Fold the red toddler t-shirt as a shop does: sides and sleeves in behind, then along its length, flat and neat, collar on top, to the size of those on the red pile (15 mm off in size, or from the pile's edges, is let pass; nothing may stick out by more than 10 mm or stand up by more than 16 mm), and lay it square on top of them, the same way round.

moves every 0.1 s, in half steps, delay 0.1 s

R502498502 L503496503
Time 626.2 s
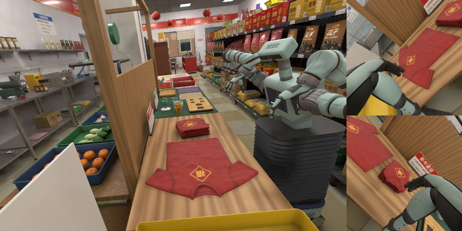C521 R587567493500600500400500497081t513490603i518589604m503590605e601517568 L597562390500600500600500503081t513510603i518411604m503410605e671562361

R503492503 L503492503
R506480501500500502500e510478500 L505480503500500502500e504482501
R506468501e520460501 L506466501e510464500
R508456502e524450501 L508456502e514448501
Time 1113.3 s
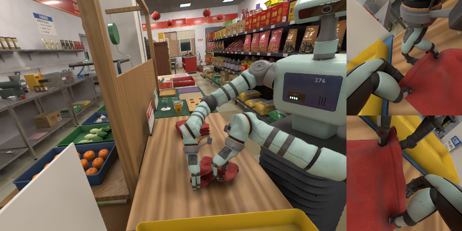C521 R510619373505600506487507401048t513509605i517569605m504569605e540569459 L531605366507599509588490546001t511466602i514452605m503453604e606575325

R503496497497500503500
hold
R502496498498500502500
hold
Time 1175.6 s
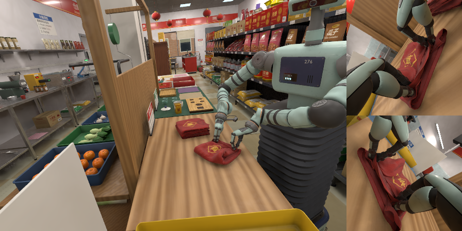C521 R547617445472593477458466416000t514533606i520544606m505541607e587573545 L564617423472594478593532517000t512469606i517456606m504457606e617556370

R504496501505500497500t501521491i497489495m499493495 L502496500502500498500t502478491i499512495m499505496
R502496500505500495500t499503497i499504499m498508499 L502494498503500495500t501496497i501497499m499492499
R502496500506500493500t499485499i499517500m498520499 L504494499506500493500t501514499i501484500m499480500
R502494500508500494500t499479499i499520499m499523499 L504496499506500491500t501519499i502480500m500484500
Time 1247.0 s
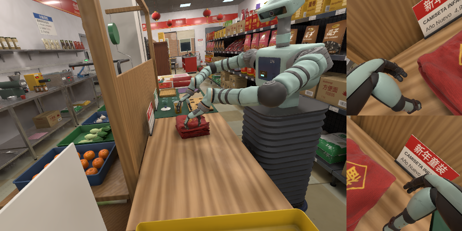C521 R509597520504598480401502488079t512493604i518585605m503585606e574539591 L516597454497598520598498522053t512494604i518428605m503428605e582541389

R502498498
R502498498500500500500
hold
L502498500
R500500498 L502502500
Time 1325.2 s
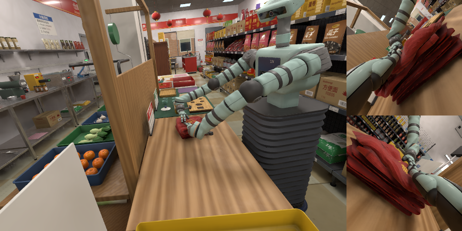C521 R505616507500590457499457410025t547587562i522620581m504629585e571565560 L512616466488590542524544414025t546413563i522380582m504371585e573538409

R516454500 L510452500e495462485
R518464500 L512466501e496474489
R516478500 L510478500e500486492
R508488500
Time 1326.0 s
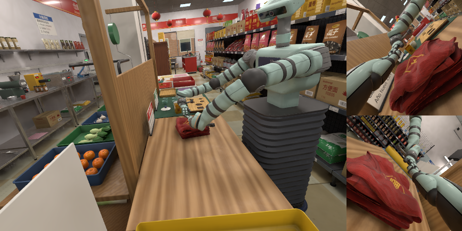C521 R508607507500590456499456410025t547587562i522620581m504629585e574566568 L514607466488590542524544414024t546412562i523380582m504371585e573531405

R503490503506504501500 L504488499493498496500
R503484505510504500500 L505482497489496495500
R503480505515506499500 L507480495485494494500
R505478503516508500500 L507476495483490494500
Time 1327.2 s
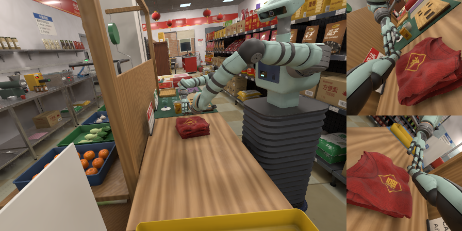C521 R510596510498600491483491402025t547587562i522620581m504629585e572554579 L518596464497600508544509411024t546412562i523380582m504371585e573501415

R509472498521508497500 L508474502482490490500e506460553
R507474497521508497500 L508476502482490490500e507464557
R507478497519508496500 L508478502482490490500e508470553
R507478497519508496500 L507480504482490490500e507480543
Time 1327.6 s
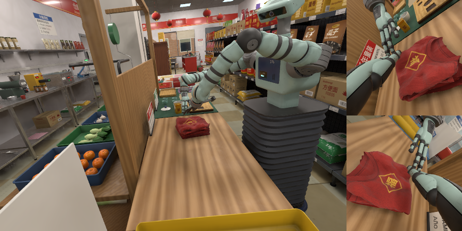C521 R512591511501600507477507403025t547587562i522620581m504629585e568546579 L519591464504600494551493414024t546412562i523380582m504371585e574492426

R509484496520510494500 L507484504482490490500e505490534
R507482495520510494500 L505482503484488490500e503494531
R505480495518508494500 L505482505484488488500e502498529
R506482493516508493500 L505484505486490489500e500502525
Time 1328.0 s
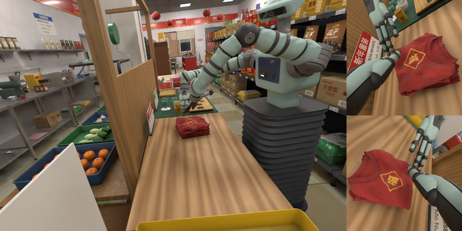C521 R513587511506598521471522407025t547587562i522620581m504629585e565540575 L520588465513597482556478421024t546412562i523380582m504371585e576490433

R506484493515506495500 L505484505488492491500e500502516
R505488495513504497500 L503488503489494493500e499506514
R505490495509504496500 L504490501493494494500e499506514
R505494497 L504494499e498506508
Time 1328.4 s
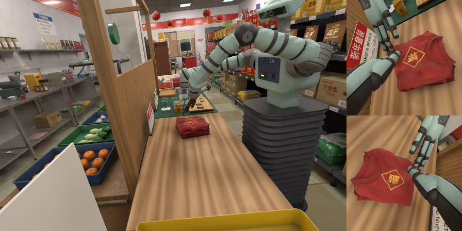C521 R514585510511595531468533411025t547587562i522620581m504629585e563536572 L521585466521594474559467426024t546412562i523380582m504371585e576489437

Le497506505
L502498500500500500500
hold
hold
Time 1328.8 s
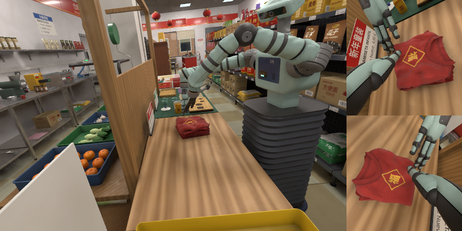C521 R514585510512594532468534412025t547587562i522620581m504629585e563536572 L521585466522594474559466427024t546412562i523380582m504371585e576489438

R503496503500500502500 L505500497502498502500e497504487
R506498510498498502500 L507504495505496505500
R509500516495496503500 L509508496508494508500
R512502521495496503500 L509510496510492510500
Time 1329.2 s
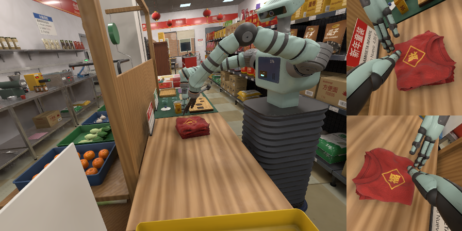C521 R514585511511595530468532411025t547587562i522620581m504629585e564536575 L522586466521595477562469428024t546412562i523380582m504371585e576489434

R513502525493496503500 L511512496511490513500
R512504527491496502500 L511514496513488513500
R512506527491494504500 L509514496515488514500
R514508528489494504500 L509516496513488515500
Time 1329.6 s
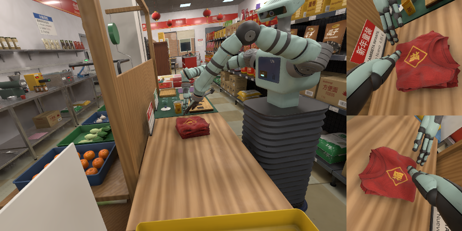C521 R516586517508596525470526408025t547587562i522620581m504629585e568539582 L523589466513598487570482431024t546412562i523380582m504371585e576488429

R515512526489494502500 L509516496513488515500
R515512526489494502500 L510516500513488513500
R517516526489494502500 L508516500513488515500
R517518526489494504500 L508516500513488515500
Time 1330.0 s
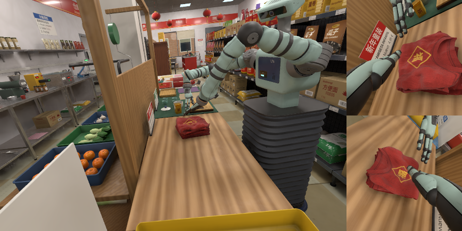C521 R519589523504598517474518405025t547587562i522620581m504629585e574542589 L524594466503600497577496437024t546412562i523380582m504371585e575491423

R515518526489494504500 L508516500513488515500
R515520524489494502500 L506516499511488515500e492536463
R515520524489494502500 L506518501509486514500e493540459
R515522526489494504500 L506518501509486514500e492546463
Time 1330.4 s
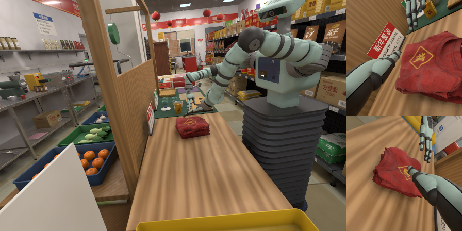C521 R522595529502600508479508403025t547587562i522620581m504629585e580546595 L525598467490599506583512446024t546412562i523380582m504371585e574498415

R517524526487492503500 L506516501509486516500e494552464
R517526526487492501500 L506516501509486514500e496554464
R517528526487494501500 L506516501509484514500e497560467
R517534524487494501500 L508522502509484514500e499568469
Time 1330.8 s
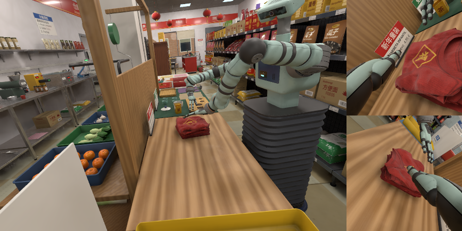C521 R525600534500600499484499401025t547587562i522620581m504629585e587551599 L525602467480597510586523455024t546412562i523380582m504371585e573509408

R514538518487494503500 L506522501507484516500e499564479
R512540511487494503500 L504524501507484516500
R510544509487494501500 L504528501505486513500e503568488
R509544504489496502500 L502526500504488511500e505566489
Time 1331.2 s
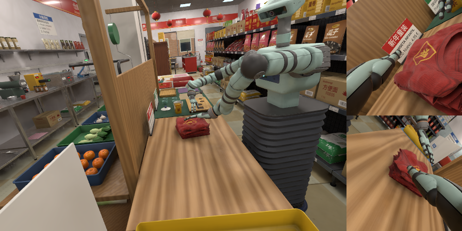C521 R527610538498599489488489401025t547587562i522620581m504629585e592558599 L526607468468594511588534467024t546412562i523380582m504371585e573523404

R508538500492498500500 L502524500504490509500e506554493
R507528497494498501500 L504518501503494507500
R502512498 L502508498501498504500
hold
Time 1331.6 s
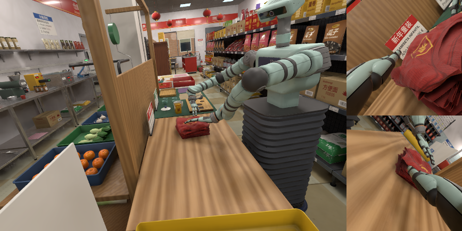C521 R528618538498598483491482402025t547587562i522620581m504629585e593563597 L525613468461592511588540474024t546412562i523380582m504371585e574531403

hold
L502496498
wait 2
L502496500500494500500
L504498501500490500500
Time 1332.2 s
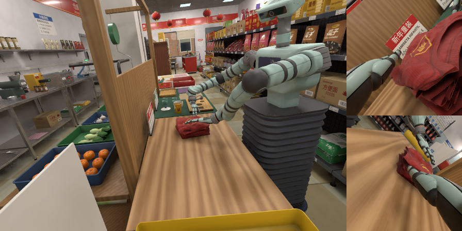C521 R528618538498598483490483402025t547587562i522620581m504629585e593563597 L525613468461592510588540475024t546412562i523380582m504371585e574532404

L504500501502486502500
L505500503502484502500
L505500503500486500500
L504504499500488500500
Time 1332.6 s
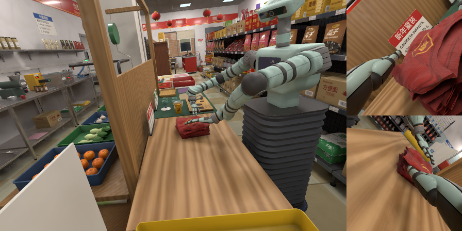C521 R528618538498598483490483402025t547587562i522620581m504629585e593563597 L526613469460591507590541484024t546412562i523380582m504371585e574536405

L503506497
R503498497 L503510497e499506506
L503514495500504500500e499504506
R503498495 L501516494500508500500
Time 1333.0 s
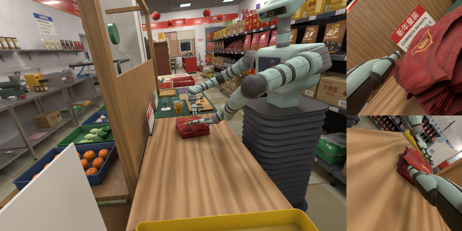C521 R528618538498599483490483402025t547587562i522620581m504629585e593563597 L526616468460591506590541487024t546412562i523380582m504371585e574538406

R503496495 L502516492500508500500
R503496495 L502516492500508500500
R503496495 L501516494500508500500
R503496495 L501518494500506500500
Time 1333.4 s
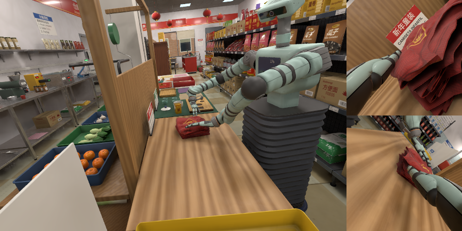C521 R528618537498599483491483402025t547587562i522620581m504629585e593563597 L526620467460591508589541482024t546412562i523380582m504371585e574539405

R502498492 L501516494500504500500
R503498488 L501514496502504500500
R504498484 L502508498
R506498481 L502502498t500501501i499500500
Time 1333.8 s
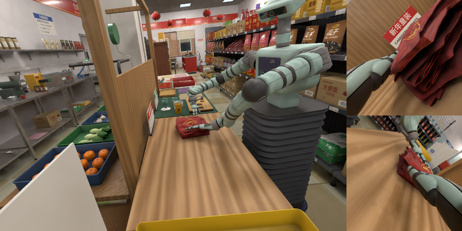C521 R529618535498598483490483402025t547587562i522620581m504629585e593564596 L526624467460591510589541479024t546412562i523380581m504371585e575542405

R507498479
R504498481
R504498482 L500500498m500501501
R504498482 Le496496507
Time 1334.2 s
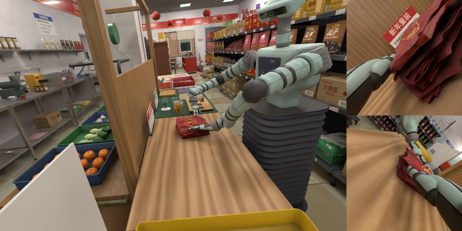C521 R529619532498599483490483402025t547587562i522620581m504629585e592565595 L526624467460591510589541479025t546413562i522380581m504371585e575542405

R503498486 Lt501500500
R504498491 Lm500501502
R503496495
R503496497
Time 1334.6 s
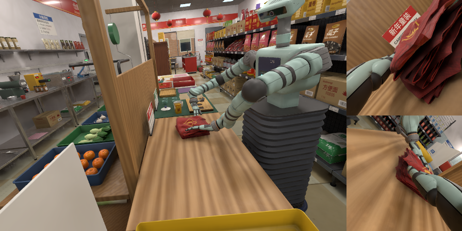C521 R530619529498598483490483402025t547587562i522620581m504629585e592565595 L526624467460591510589541479025t547413562i522379581m504371585e575541406

hold
Li501500500
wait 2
R501498494 L502500498498500500500
R502498490 L502502498
R503496488500500498500 L502504498
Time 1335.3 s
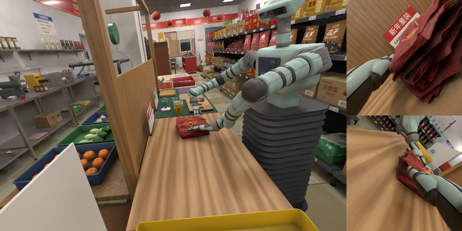C521 R530619529498598483490483402025t547587562i522620581m504629585e592565594 L526624467460591509589541479025t547413562i523379581m504371586e575541406

R502492492 L502504500t501501501i500500501
R502488500 L502502500
R501486506
R499490512 L502496498m501501501
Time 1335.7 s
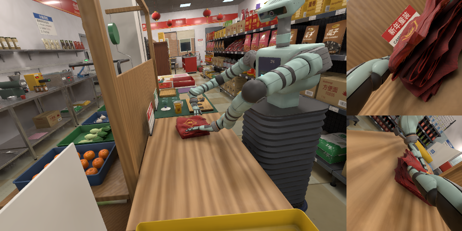C521 R530617528499599483490483402025t547587562i522620581m504629585e591564595 L526625467460591509589541479026t547413563i523379581m504371586e575542406

R498492518 L502494498i499500500
R500494518 L502488500
R498496518 L502482500m500502501
R498496516 L502480498t499500500i500501500
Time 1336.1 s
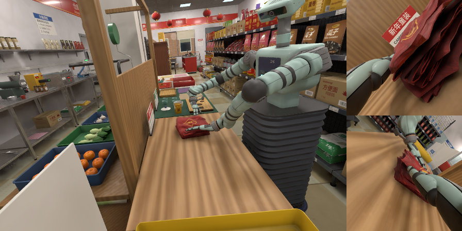C521 R529617532499599483490483402025t547587562i522620581m504629585e592564596 L526623467460591509589541479025t547413563i522379581m504372586e575541405

R498496516 L502478498
R497494514 L500478498500502498500i500501500
R495494513 L500476498e496476501
R495492511 L502478498500504500500m500499500
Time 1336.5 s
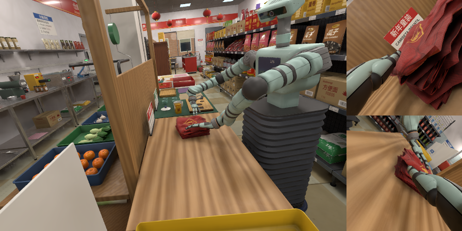C521 R528616535499599483490483402025t547587562i522620581m504629585e592563596 L526619467461592510589540478024t546413563i522380581m504373586e574537404

R494492509 L500480498i500500501
R492490506 L500482498m500499499
R491486504 L502482500500502500500
R490486506 L502482500
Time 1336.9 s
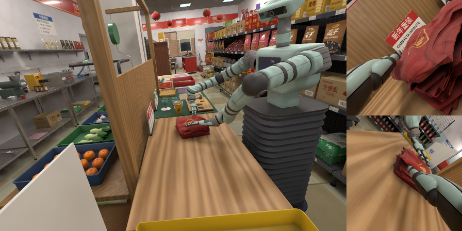C521 R526615538499598483490483402025t547587562i522620581m504629585e591562596 L526616467461592510588540476025t546413563i522380582m504372586e574534403

R488486506 L500482500500502500500
R489484504 L500484500500504500500i500500499
R490482500 L502488500
R492486500 L502492500
